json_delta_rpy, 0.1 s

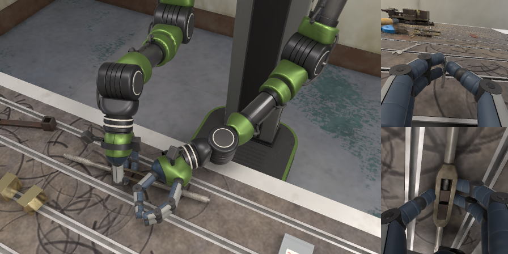R 680 -105 859, -1 0 -100, -95 -31 1, 22, tips 0 -20 144, 12 22 146, -12 17 146. L 769 5 904, 100 0 -4, 0 -100 0, 1, tips 0 10 145, 12 -8 147, -12 -9 147. Camera 1023 231 1533, -60 -29 -75, -44 90 0

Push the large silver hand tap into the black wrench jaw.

{"right": {"position": {"x": 2.3, "y": 3.5, "z": 6.3}, "rotation": {"roll": -0.5, "pitch": -0.1, "yaw": 3.6}, "grip": 0.06}, "left": {"position": {"x": -13.0, "y": -3.5, "z": 6.9}, "rotation": {"roll": 0.4, "pitch": 0.2, "yaw": -4.3}, "grip": 0.00}}
